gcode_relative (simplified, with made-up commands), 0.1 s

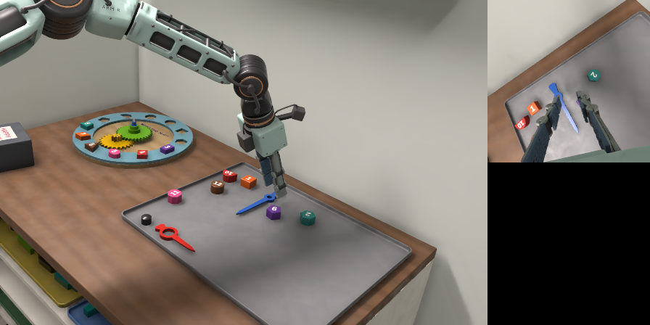R 721 -242 77, 35 -8 -93, -40 -91 -8, 39. Base. Camera -129 -754 639, 72 51 -46, 61 -79 8

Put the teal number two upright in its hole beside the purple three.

G91 G1 X3.5 Y-20.7 Z-2.6 A-1.1 B-0.5 C2.3 S38.9
